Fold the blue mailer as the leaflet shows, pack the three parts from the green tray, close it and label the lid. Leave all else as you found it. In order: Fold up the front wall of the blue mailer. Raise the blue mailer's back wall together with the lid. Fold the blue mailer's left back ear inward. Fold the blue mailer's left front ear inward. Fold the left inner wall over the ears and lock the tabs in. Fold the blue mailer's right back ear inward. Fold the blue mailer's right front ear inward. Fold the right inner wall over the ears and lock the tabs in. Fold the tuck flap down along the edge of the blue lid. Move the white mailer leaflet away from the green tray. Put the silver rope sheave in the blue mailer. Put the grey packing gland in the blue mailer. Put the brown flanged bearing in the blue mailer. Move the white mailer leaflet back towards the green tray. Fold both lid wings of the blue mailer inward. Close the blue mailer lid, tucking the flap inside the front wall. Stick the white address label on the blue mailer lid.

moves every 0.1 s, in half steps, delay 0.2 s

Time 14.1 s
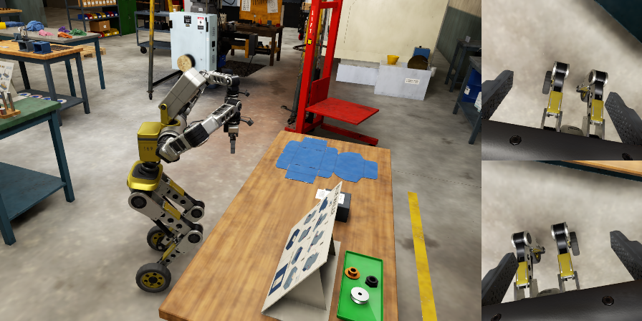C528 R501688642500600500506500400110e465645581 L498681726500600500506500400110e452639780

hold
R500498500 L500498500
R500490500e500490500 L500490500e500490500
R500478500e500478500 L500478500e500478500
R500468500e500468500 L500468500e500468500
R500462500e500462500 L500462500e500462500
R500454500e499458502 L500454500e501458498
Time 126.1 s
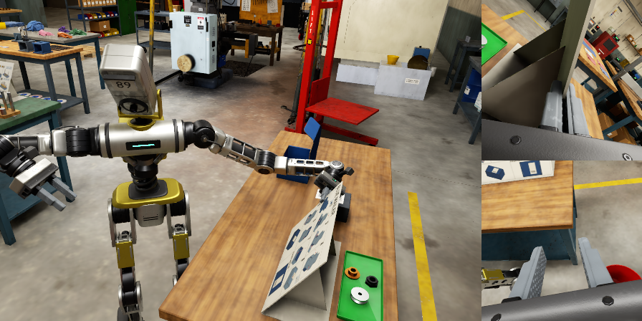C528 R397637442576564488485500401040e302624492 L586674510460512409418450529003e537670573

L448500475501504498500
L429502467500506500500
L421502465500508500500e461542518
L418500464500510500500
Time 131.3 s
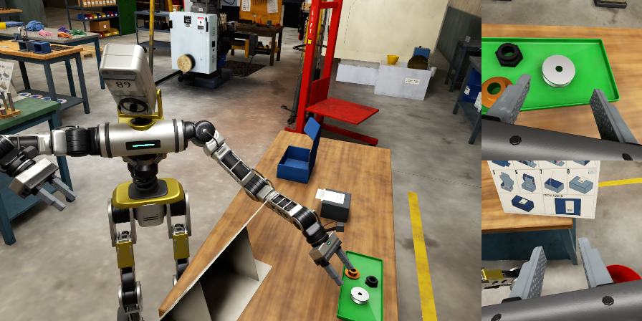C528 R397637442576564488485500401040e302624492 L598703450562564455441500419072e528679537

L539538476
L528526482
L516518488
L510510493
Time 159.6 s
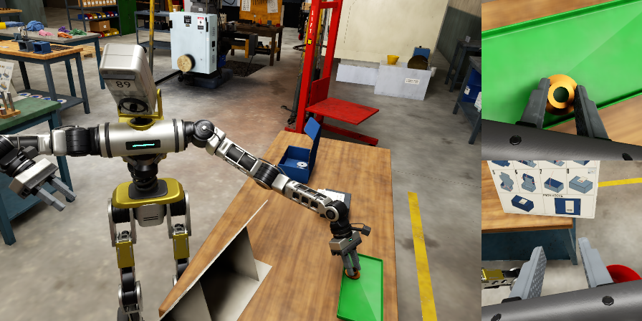C528 R396637442576564488484500401040e302624493 L610715467535585460425500434029e537665536

L500480500
L498458505
L484436521
L464424541
L443430556502502501500
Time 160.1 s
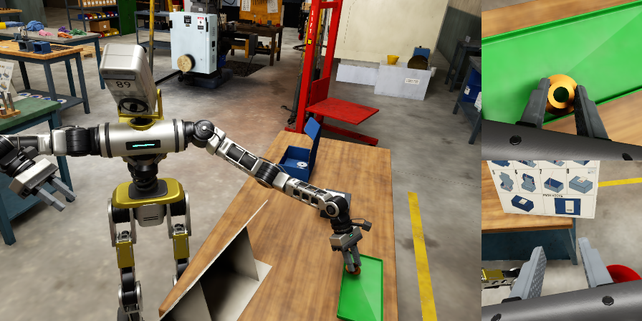C528 R396637442576564488484500401040e302624493 L610709468535585460425500434029e538665538

L423444560503504503500e515486609
L408462560504508506500e507484604
L400476559506510507500e494496587
L397482560508510506500e485510574
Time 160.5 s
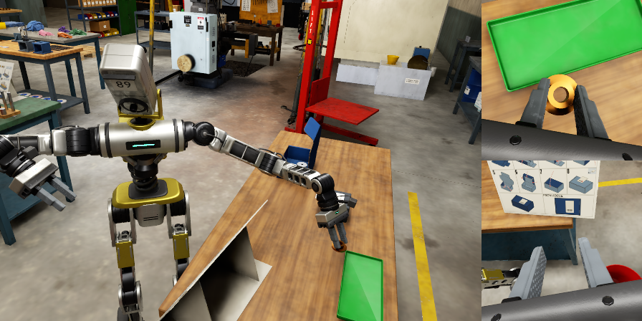C528 R396637442576564488485500401040e302624493 L596695480534586461424500435029e541665559

L398484558508510506500
L418488547507508505500
L446492533505506504500
L473496517
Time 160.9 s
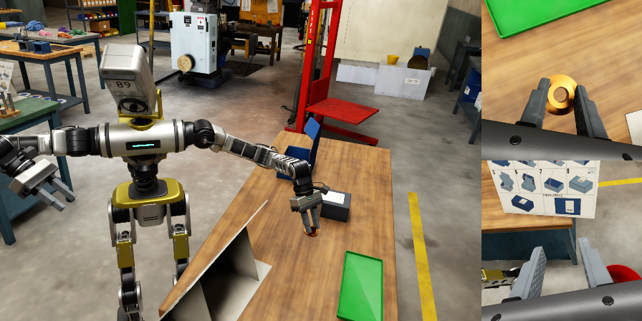C528 R396637442576564488485500401040e302624493 L574691493527589463419501442029e538666576

hold
hold
hold
B500500504
B500500513
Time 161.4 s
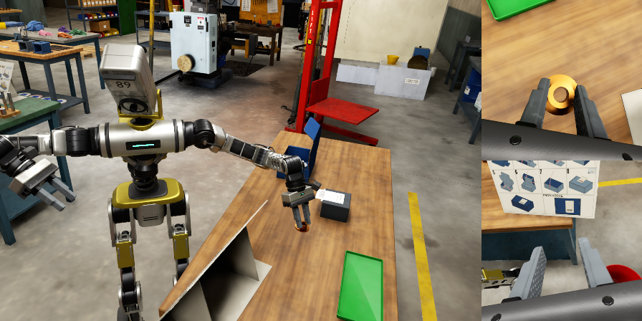C528 R396637442576564488484500401040e302624493 L569690496525590464418500443029e536668580

B500500524
L501500503 B500500534
R502500501 B500500544
B500500552
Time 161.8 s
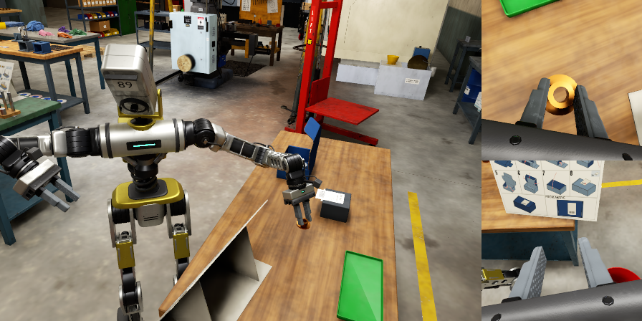C528 R401637441576564491488500401040e305624488 L571690502527590465420500440029e535668584

R503500499 L499500502 B500500559
B500500566
L501498503 B500500571
B500500575
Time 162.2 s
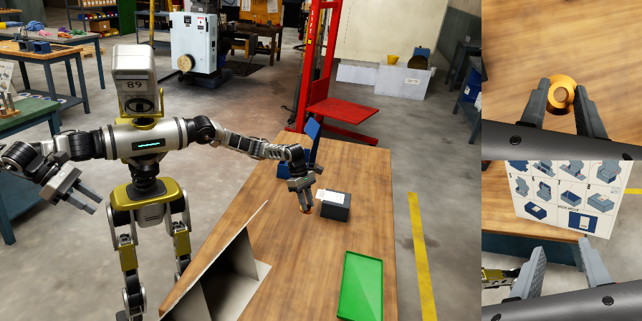C528 R419637440577564503504500400040e317624471 L578690527532590469430500428029e529669603

B500500577
B500500578
B500500577
B500500574
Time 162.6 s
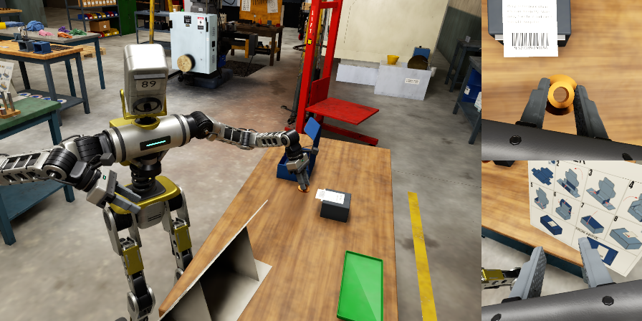C528 R446637444574564520527500404040e339624451 L580690565538590477448500414029e515669627

B500500570
B500500566
B500500559
B500500551
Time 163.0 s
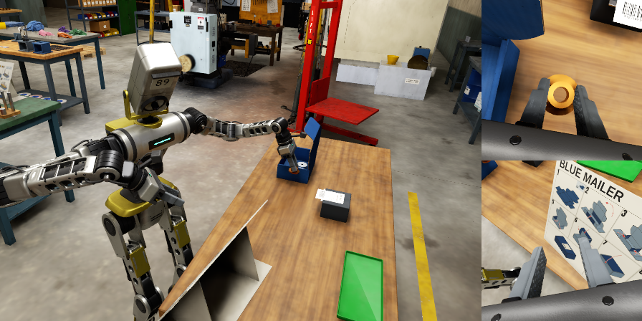C528 R471637454567564537548500412040e365624436 L574690602542590487469500405029e496669648

R498500499 L501500498 B500500543
B500500534
L501498498 B500500523
R498500499 B500500512
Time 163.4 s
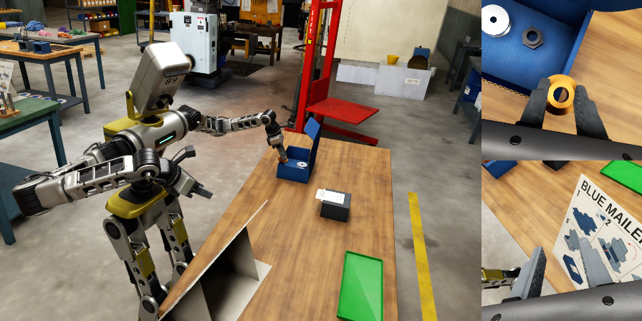C528 R487637464560564547562500421040e386624429 L564690627544590494485500401029e480669660

L500498496
hold
hold
hold
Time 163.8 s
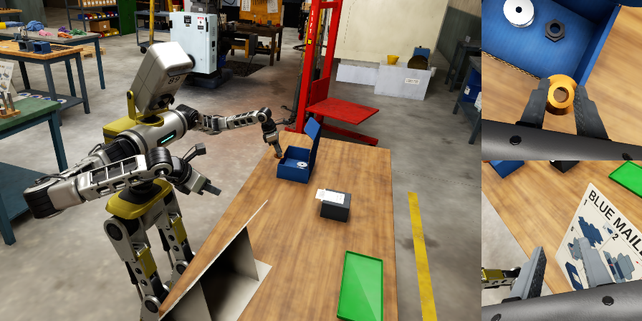C528 R491637467558564550565500424040e391624428 L561690634544590496490500400029e476668663

L513500515500506500500
L530504531499512497500
L551508553499520497500
L564514568499528497500
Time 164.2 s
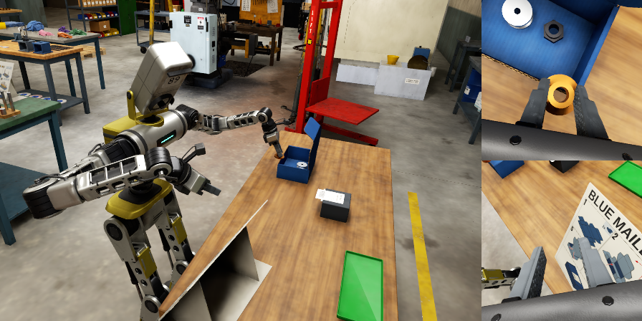C528 R491637467558564550565500424040e391624428 L562690634544590495488500401029e476668663

L561532560500526496500
L549552542500518496500
L533570519
L520580504
